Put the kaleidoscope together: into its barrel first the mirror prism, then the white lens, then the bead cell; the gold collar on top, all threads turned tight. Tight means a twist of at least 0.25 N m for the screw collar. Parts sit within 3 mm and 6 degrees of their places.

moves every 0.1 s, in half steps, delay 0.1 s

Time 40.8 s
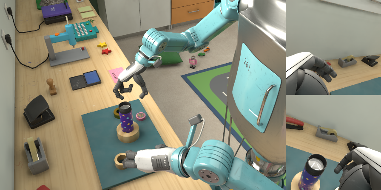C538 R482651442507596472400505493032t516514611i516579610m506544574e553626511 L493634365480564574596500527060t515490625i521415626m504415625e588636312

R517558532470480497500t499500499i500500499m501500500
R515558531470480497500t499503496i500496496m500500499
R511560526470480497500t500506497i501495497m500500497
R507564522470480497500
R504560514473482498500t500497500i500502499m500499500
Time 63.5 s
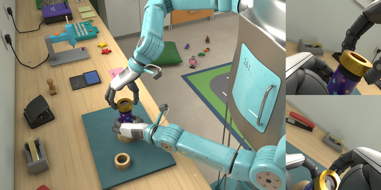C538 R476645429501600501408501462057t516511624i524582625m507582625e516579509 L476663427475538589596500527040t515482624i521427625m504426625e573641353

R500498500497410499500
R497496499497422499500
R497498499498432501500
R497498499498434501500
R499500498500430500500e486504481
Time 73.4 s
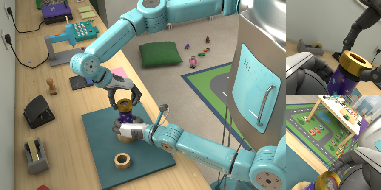C538 R475645429500600500598500517048t514515624i524578625m507579625e503579465 L476663427475538589596500527040t515482624i521427625m504426625e573641353

R498500501500612500500m500489498
R498500501499614498500e516498613
R498500501498614501500
R498500501498614501500
R498500501498614501500e536482607
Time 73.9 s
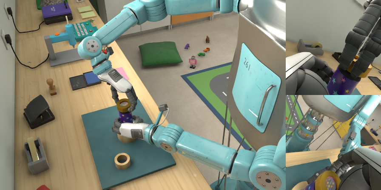C538 R475645429500600501566501425048t515516624i524578626m507578625e508579492 L475663427475538589596500527040t515482624i521426625m504426625e573640353

R498500501500612500500
R498500501500598500500e530460564
R498500501498580501500
R499500503499570503500e513446520
R501500502501564502500
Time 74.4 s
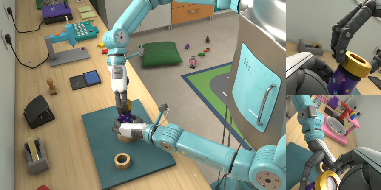C538 R475645429501600501490501401048t516515624i524578626m507578625e514572506 L475663427475538589596500527040t515481624i521426625m504426625e573640353

R501500502500556500500e502456499
R503502501499552498500e504492507
R502502499499550498500e508522516
R500502500500556500500e509544518
R500502500502574499500e505562508
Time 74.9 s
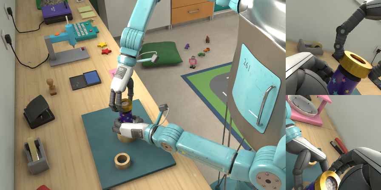C538 R475645429501600500442501418048t516515624i524577626m507578625e515566508 L476663427475538589596500527040t515481624i521426625m504426625e573641353

R498502501500596500500
R498502501501610502500
R498502501501614502500e464528435
R500502500500614500500
R500502500502608499500e463516410
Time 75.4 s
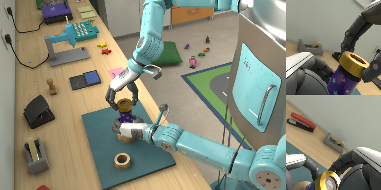C538 R475645429500600499400500500048t516515624i524577626m507577625e510579497 L476663427475538589596500527040t515481624i521426625m504426625e573641353

R500500500502572499500
R500500500503530501500
hold
R501500502500500500500
hold
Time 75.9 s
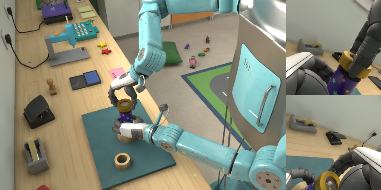C538 R475645429500600500409500541048t515515624i524577626m507577625e507581489 L476663427475538589596500527040t515482624i521426625m504426625e573641353

Rt501510499i499495499m500495499
Rt500501500i500499500m500499500
Rt500499500i500501500m500501500
Rt500499500i500502500m500502500
R500502500500478500500t500499500i500502500m500502500
R500502500500436500500t500498500i500503500m500503500e517478553
R498500501500402500500t500497500i500503500m500503500
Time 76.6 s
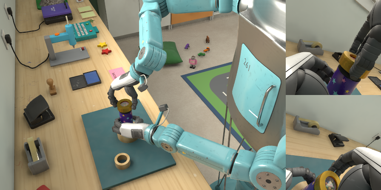C538 R475646429500600500402500522053t516512624i524580626m507580625e508579494 L476663427475538589596500527040t515482624i521427625m504426625e573641353

R500498500500390500500
R500498500498390501500t500499500i500502500e536474569
R500500500497396499500t500501500
R500498500497404499500e515458524
R500498500498420501500
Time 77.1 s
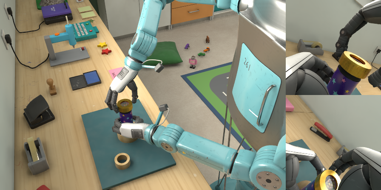C538 R476646429501600501426501433057t516510624i524582626m507582625e516571509 L476663427475538589596500527040t515482624i521427625m504426625e573641353

R497496499498436501500m499500500
R498498501500444500500
R496498500500446500500e498510497
R498500501500442500500 Li500511498m500506499
R500502500500436500500
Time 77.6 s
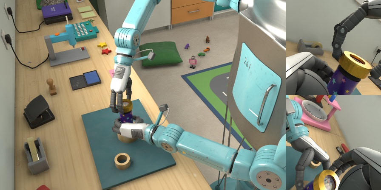C538 R475645429501600501470501404057t516511624i524583626m506582625e515570508 L476663427475538589596500527040t515482624i521426625m504426625e573640353

R502500499498432501500
R503500498498422501500
R502500499500404500500e470530441
R501500497500392500500
R499500498500386500500
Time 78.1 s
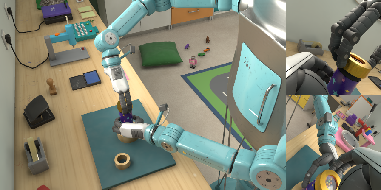C538 R475645429500600500546500411057t516511624i524583626m506582625e509579496 L476663427475538589596500527040t515481624i521426625m504426625e573641353

R500500500501386502500e467508386
R500500500501386502500
R500500500501386502500
R500502500501386502500e492494397
R500502500502386503500
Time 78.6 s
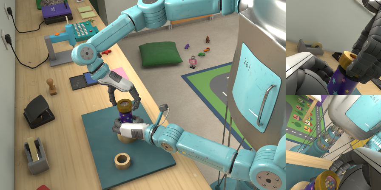C538 R475645428501600499599499484057t516511624i524583626m506582625e504581472 L476663427475538589596500527040t515482624i521426625m504426625e573640353

R498500501503386505500
R498500501504410502500
R497500502503454501500
hold
hold
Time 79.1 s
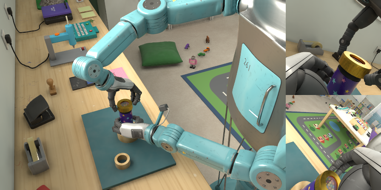C538 R475645429500600500585500553057t516511624i524583626m506582625e504579458 L476663427475538589596500527040t515481624i521426625m504426625e573641353

hold
R500498500t500503500i500497500m500497500
Rt500505500i500495500m500495500
Rm500495500
Rt499505500i500495500m500499500
Rt500502500i499499500m500498500
R500500500500508500500t500509499i499496499m500495499
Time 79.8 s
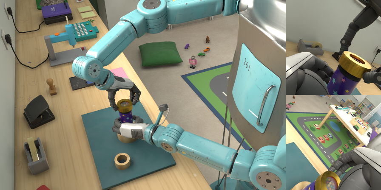C538 R475645429500600500585500553050t515514625i524578626m506579626e503579459 L476663427475538589596500527040t515481624i521426625m504426625e573641353

R503500501500546500500t501515498i499493499m500492498e500500514
R503500501500586500500t501517498i499492499m500491498
R500500500500608500500t502518497i499491499m500490498
R498500501500614500500e501504584
R498500501500614500500
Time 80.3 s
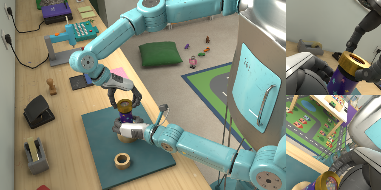C538 R475645429500600501600501493048t515515624i524577625m506578625e503580470 L476663427475538589596500527040t515481624i521426625m504426625e573641353

R500500500500612500500i499491499
R500500500497612499500e525494616
R498498501497614499500
R498500501500614500500
R498500501500610500500e537472585
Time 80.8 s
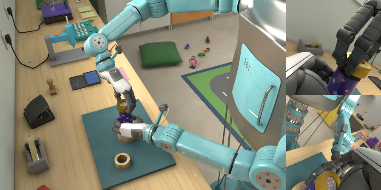C538 R475646429500600501545501411047t516516624i524578625m506579626e510578498 L476663427475538589596500527040t515481624i521426625m504426625e573641353

R500498500498594501500
R500500500498578501500e518452536
R500500500501568502500
R501500502500562500500 Li499513498m501508498
R501500502499558498500e505472504
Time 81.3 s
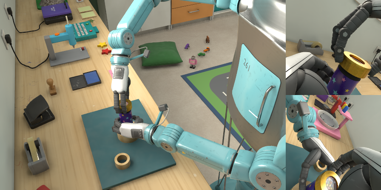C538 R475646429500600501476501403047t516516624i524578625m506578626e515569507 L476663427475538589596500527040t515481624i521426625m504426626e573641353

R503500501499554498500e507504512
R502500499500554500500e508534514
R500502500500564500500e510554515
R498500501502586499500e501562497
R498500501500604500500
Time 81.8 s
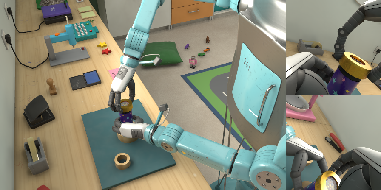C538 R476646429501600500431501428047t516516624i524577625m506578626e517571510 L476663427475538589596500527040t515481624i521426626m505426626e573641353

R498500501500612500500
R498500501500614500500e462526425
R500502500502614499500e459518408
R500500500503596501500e466510415
R500500500503554501500
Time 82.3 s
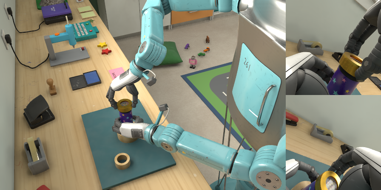C538 R475646429501600499402501518047t516516624i524577625m506578626e510581496 L476663427475538589596500527040t515481624i521426626m505426626e573641353

hold
R501500502500502500500
hold
Rt501515498i499492499m500492498
Rt500506499i500497499m500496499
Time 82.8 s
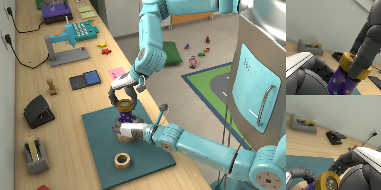C538 R475646429500600500409500541049t516515624i525578625m506578626e507582490 L476663427475538589596500527040t515482624i521427626m505426625e573641353

Rt500499500i500501500m500501500
Rt500499500
R500500500500496500500t500499500i500502500m500502500
R498500501500466500500t500498500i500502500m500502500
R498500501500426500500t500497500i500504500m500504500e521478560
R499498503500404500500t500497500m500503500
R501498502500396500500i500502500
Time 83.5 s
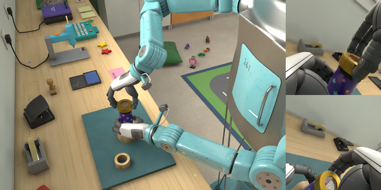C538 R475646429500600500401500517055t516512624i525581625m506582626e509580495 L476663427475538589596500527040t515482624i521427626m505426625e573641353

R502500499498394501500e534474566
R502500499497394499500t499500500i499500500
R500498500497408499500e514458527
R498498501498428501500m500499500
R497498499498438501500t500501500
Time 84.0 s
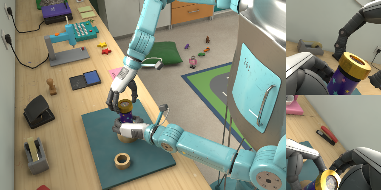C538 R476646429501600501431501427058t515510624i524583625m506583626e516570510 L476663427475538589596500527040t515482624i521427626m505426625e573641353

R497498499500440500500
R497498499500442500500e492492486
R500500500500442500500
R500500500500442500500
R500500500500430500500
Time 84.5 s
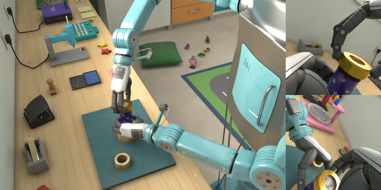C538 R475646429500600501477501403057t515511624i524583625m506583626e515571507 L476663427475538589596500527040t515482624i521427626m505426625e573641353

R502500499500412500500e478538457
R502500499498400501500
R501500497498396501500
R502502499500396500500e464514405
R502502499500396500500
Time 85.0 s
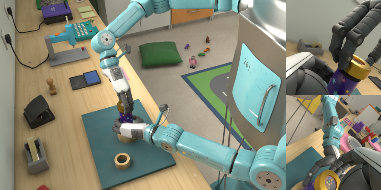C538 R475646429500600500557500418057t515511624i524583625m506582626e507579490 L476663427475538589596500527040t515482624i521427626m505426625e573641353

R500500500501394502500
R500500500501394502500e484500392
R499500503504394502500
R499500503502396503500
R498500501502396503500e501488433
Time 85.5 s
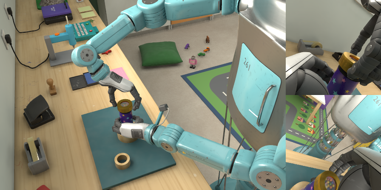C538 R476646429501600499600499498057t515511624i524583625m506582626e503580465 L476663427475538589596500527040t515482624i521427626m505426625e573641353

R497500502502394503500 Lt502482496i500511497m500507498
R498500501504420502500
R500500500503462501500
hold
hold
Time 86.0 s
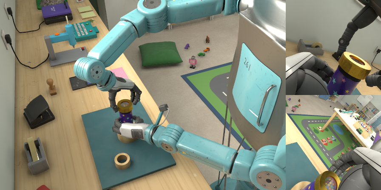C538 R475646429500600500581500559057t515511624i524583625m506582626e504578458 L476663427475538589596500527040t515482624i521427625m505426625e573640353

hold
Rt500503500i500497500m500496500 Lt502479495i499513497m500508498
R499500503t500505500i500495500m500495500 Lt503472492i499518496m500510497
Rt500505500i500495500m500495500 Lt503471492i499519496
Rt500499500i500495500m500494500 Lt503471492i499519495
Rt500499500i500495500m500499500 Lm500511497
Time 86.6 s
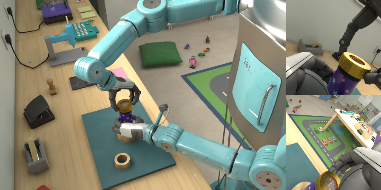C538 R475646429500600500581500559050t515513624i524578625m506578626e504578458 L476663427475538589596500527039t516481624i521427626m504426625e573640353

R500500500500508500500t500506500i500498500m500497499
R499500498498546501500t501520498i499494499m500493498
R500502500498584501500t503530494i499489498m500488496e495510526
R498502501500604500500t503530493i499487497m499486496
R498500501500610500500t503530492i499485497m499484495
